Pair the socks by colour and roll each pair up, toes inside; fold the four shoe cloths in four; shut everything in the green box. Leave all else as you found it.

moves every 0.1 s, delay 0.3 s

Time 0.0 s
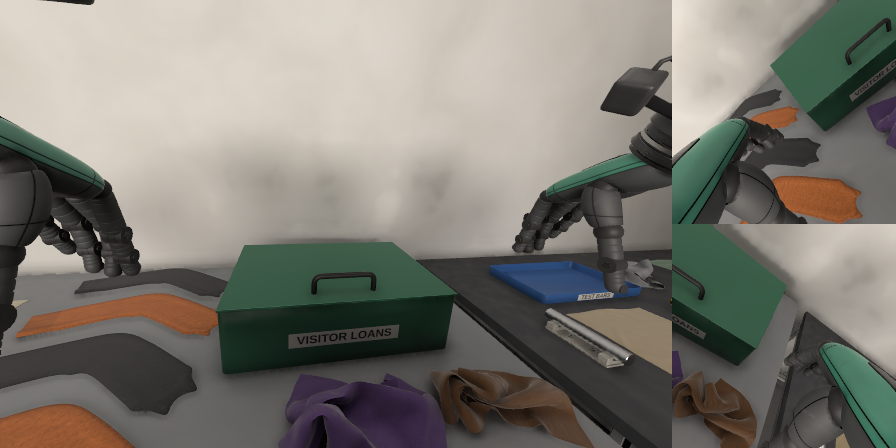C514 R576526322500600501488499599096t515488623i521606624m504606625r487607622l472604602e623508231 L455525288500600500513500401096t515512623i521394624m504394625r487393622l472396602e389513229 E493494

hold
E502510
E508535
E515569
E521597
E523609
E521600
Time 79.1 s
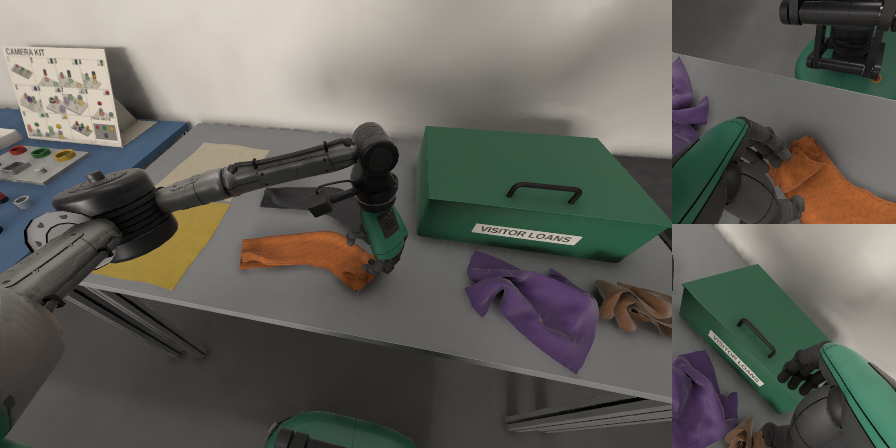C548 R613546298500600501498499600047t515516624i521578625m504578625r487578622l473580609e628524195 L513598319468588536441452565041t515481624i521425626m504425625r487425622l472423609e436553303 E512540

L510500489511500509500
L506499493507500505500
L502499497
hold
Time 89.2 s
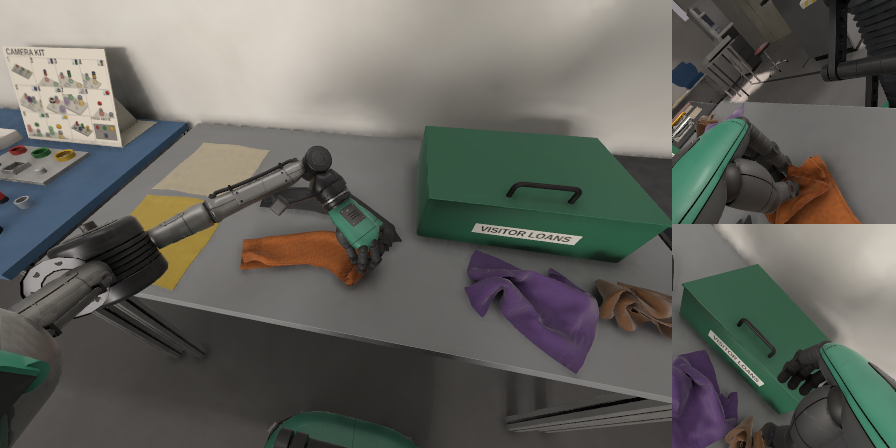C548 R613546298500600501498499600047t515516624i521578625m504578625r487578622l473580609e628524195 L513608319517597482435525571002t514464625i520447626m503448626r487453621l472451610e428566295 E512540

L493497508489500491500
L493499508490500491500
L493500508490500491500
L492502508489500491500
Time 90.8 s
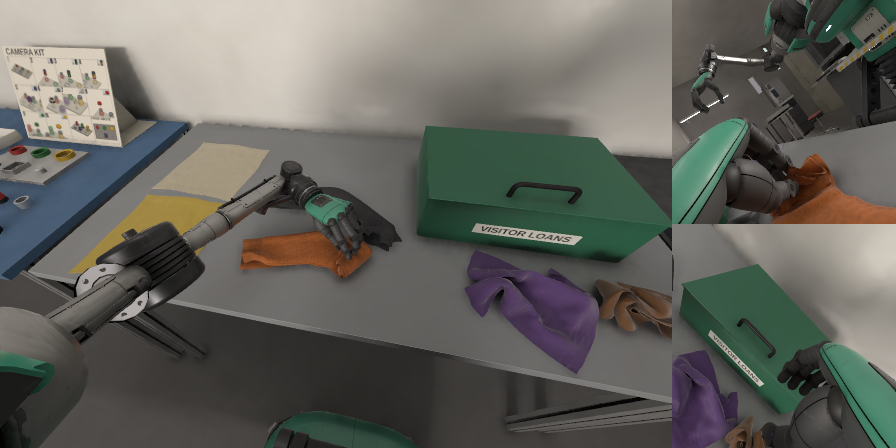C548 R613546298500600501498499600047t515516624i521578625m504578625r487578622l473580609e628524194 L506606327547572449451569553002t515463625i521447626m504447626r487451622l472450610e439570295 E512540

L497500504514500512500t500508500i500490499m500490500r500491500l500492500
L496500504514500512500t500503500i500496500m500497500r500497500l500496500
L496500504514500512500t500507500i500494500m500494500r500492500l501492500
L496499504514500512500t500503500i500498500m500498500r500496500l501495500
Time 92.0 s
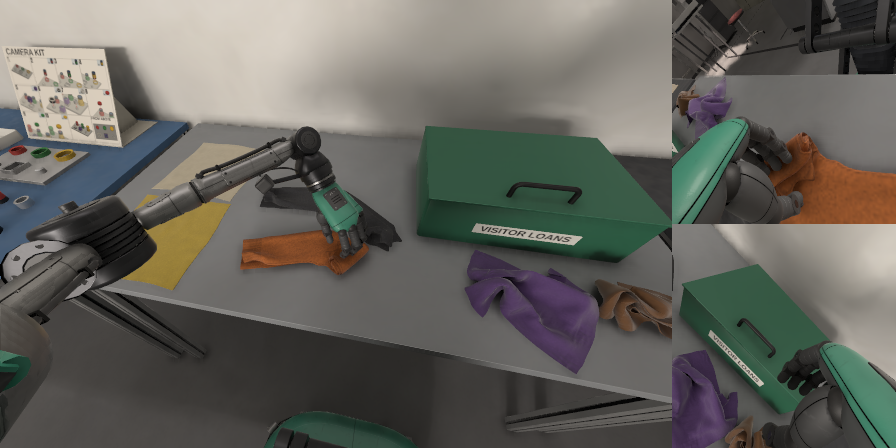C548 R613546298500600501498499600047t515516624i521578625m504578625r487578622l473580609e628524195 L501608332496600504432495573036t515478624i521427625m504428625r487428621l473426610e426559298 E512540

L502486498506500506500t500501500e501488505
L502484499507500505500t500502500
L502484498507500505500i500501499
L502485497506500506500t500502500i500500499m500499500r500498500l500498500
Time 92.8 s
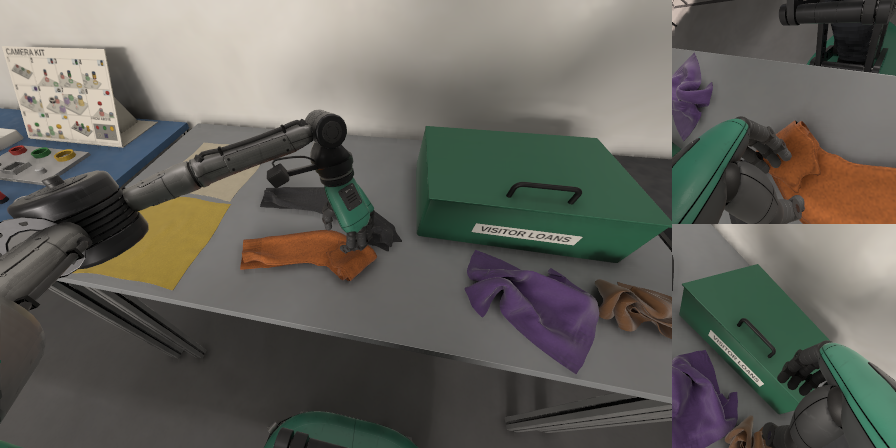C548 R613546298500600501498499600047t515516624i521578625m504578625r487578622l473580609e628524195 L501599332478594525436467569041t515481624i521425625m504425625r487425622l473423610e426552301 E512540

L514500484508500508500
L514499485507500507500
L509499491505500504500
L503500497
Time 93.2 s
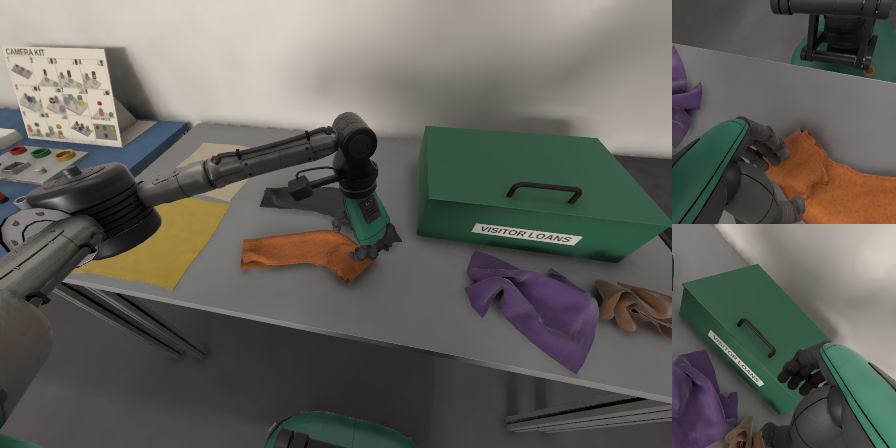C548 R613546298500600501498499600047t515516624i521578625m504578625r487578622l473580609e628524195 L507598325466586537442450564046t515483624i521422625m504422625r487422622l472419609e434550304 E512540

hold
hold
hold
L499501501495500495500
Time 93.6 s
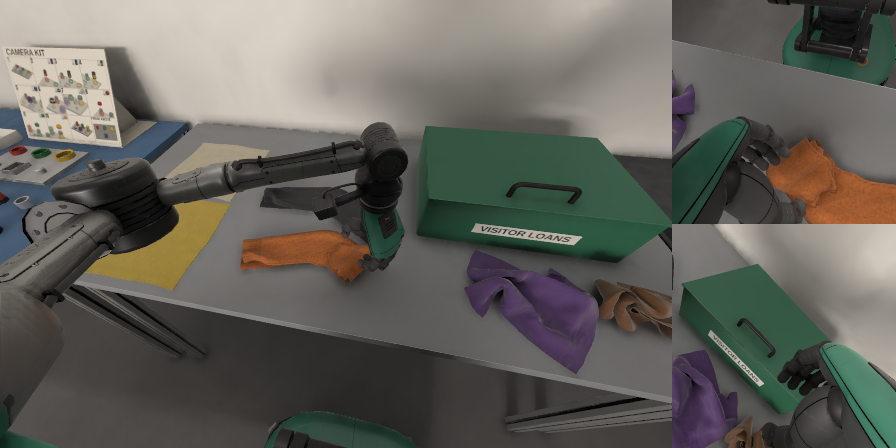C548 R613546298500600501498499600047t515516624i521578625m504578625r487578622l473580609e628524195 L510597322462582542444443560048t514484624i521421625m504422625r487421621l472419609e436550304 E512540

L498503502490500491500
L497504503488500489500
L496505503488500489500
L497505503488500489500
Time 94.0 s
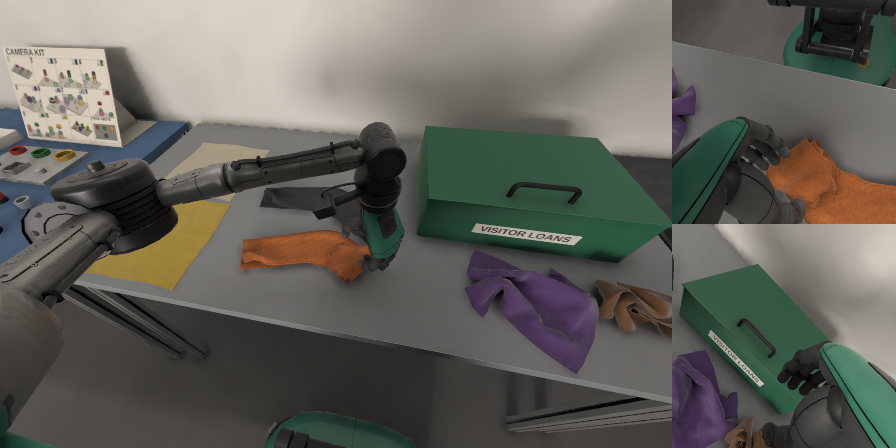C548 R613546298500600501498499600047t515516624i521578625m504578625r487578622l473580609e628524195 L510598322464584540443446562048t514484624i521421625m504422625r487421621l472419609e435551304 E512540

L497505503488500489500
L497504503488500490500
L497505503488499490500i500501500r500501500l500501500
L497505503488499489500
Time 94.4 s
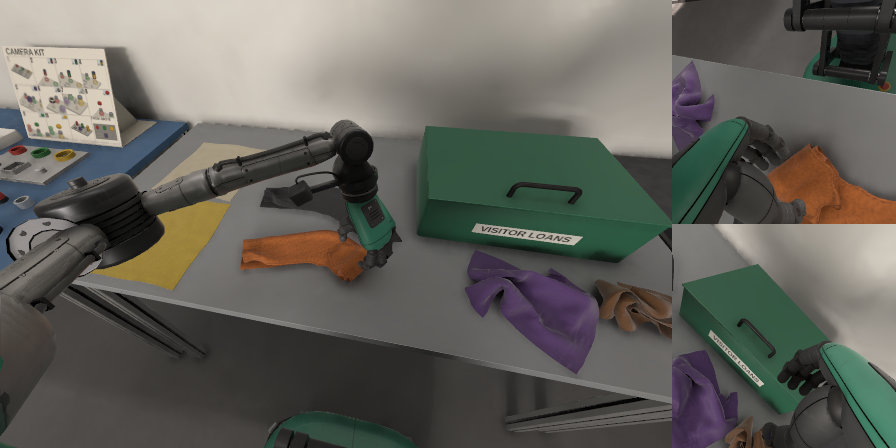C548 R613546298500600501498499600047t515516624i521578625m504578625r487578622l473580609e628524194 L509600323481596522435471571048t515484624i521421625m504422625r487421621l472419609e429555301 E512540

L497506503489500490500
L498507502493500494500
L499508500
L500507500e500499500
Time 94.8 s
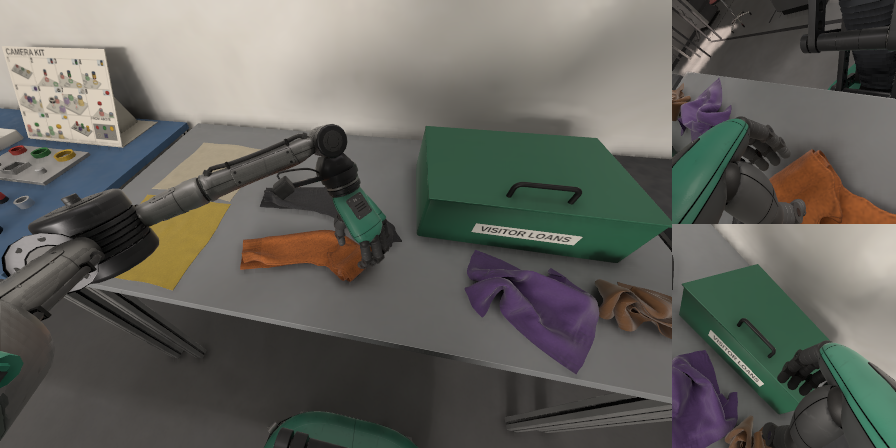C548 R613546298500600501498499600047t515516624i521578625m504578625r487578622l473580609e628524194 L509602324495600506432492573048t515485624i521422625m504422625r487421622l472419609e427559299 E512540

L500507500
L499507500
L499509500501501501500t501499500
L499508500
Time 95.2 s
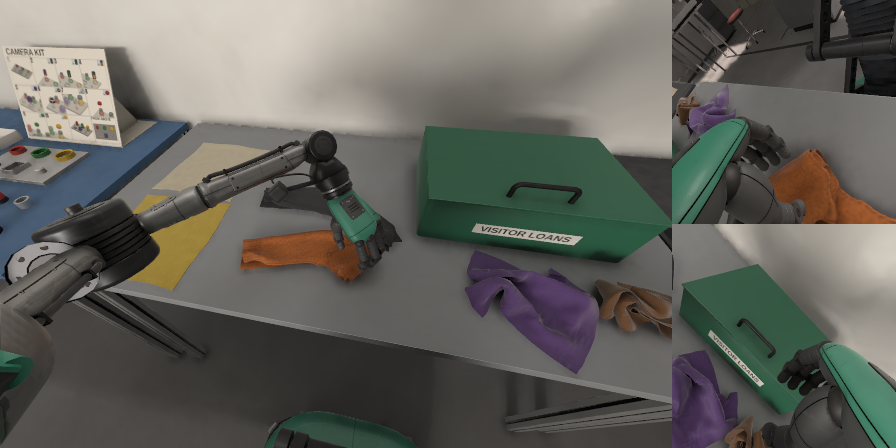C548 R613546298500600501498499600047t515516624i521578625m504578625r487578622l473580609e628524194 L508605324500600500432500573048t515485624i521422625m504422625r487422622l472420609e427560298 E512540

L500507500t500499500
L500504500
hold
hold
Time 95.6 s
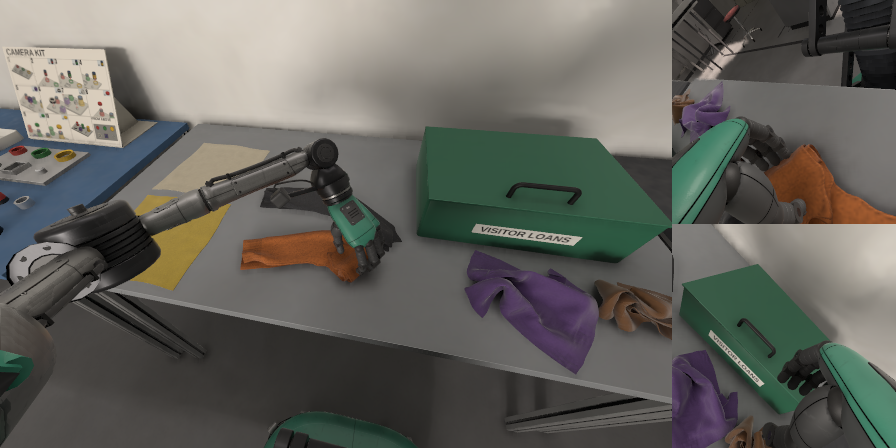C548 R613546298500600501498499600047t515516624i521578625m504578625r487578622l473580609e628524194 L508609324499600501433499574047t515484624i521422625m504422625r487422622l472420609e427561297 E512540

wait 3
Lt500498500i500502500m500503500r500503500l500502500
Lt500495500m500501500r500506500l500506500
Lt501488498i500506499m500503499
Lt501480496i500510499m500505499r500504500l500505500
Lt501482496i499510499m500506499r500503500l500503500
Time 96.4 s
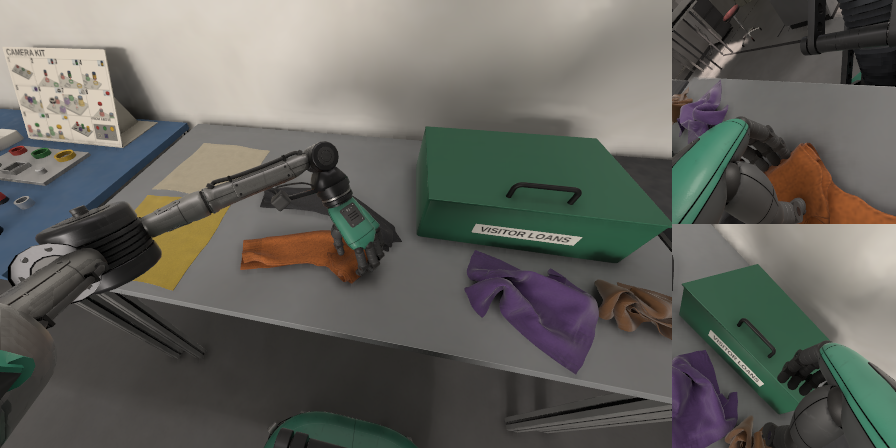C548 R613546298500600501498499600047t515516624i521578625m504578625r487578622l473580609e628524195 L508610324499600501433499574045t515483624i521423625m504423625r487423622l472421609e427562297 E512540

Lt501487497i499508499m500506499r500504500l500504500
L500500500t501492498i500507499m500506499r500505500l500505500
Lt500495499m500505499r500506500l500505500
Lt500497500i500504500m500504500l500504500
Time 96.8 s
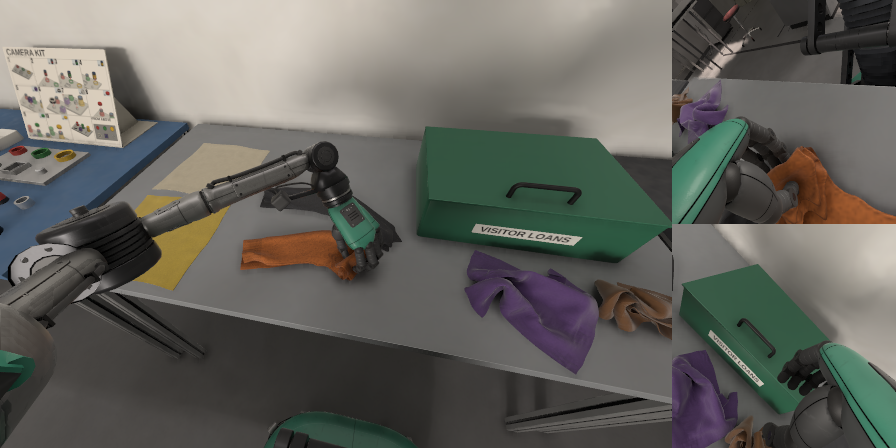C548 R613546298500600501498499600047t515516624i521578625m504578625r487578622l473580609e628524195 L508610324499600501433499574016t516463620i520434624m504429624r487429622l472428609e427562297 E512540

Lt500496499i500504499m500504500r500504500l500504500
Lt500496499i500505499m500504500r500503500l500504500
Lt500494499i500506499m500504500r500503500
Lr500503500l500502500
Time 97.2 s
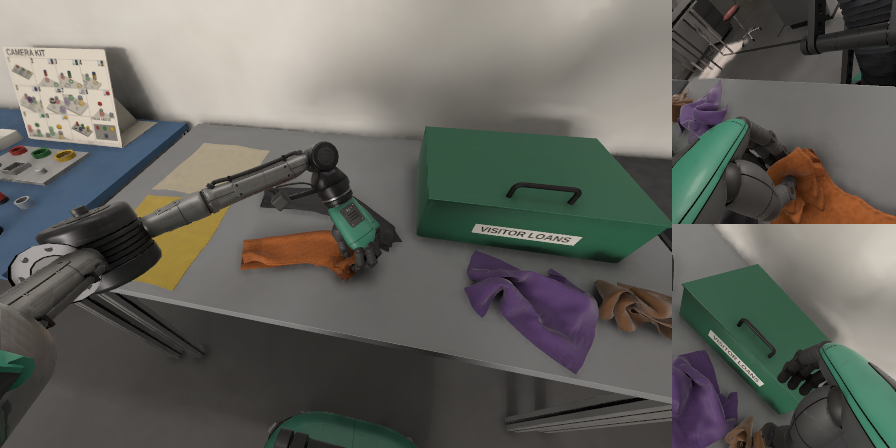C548 R613546298500600501498499600047t515516624i521578625m504578625r487578622l473580609e628524195 L508610324499600501433499574008t516459620i521438624m504435624r487435622l472433610e427562297 E512540

Lt500493498i500506498m500504499r500503500l500502500
L500500500499500499500t500492497i500508498m500504499r500503500l500503500
Lr500503500
Lm501504499
Lt500491497i499508498l501502500
hold
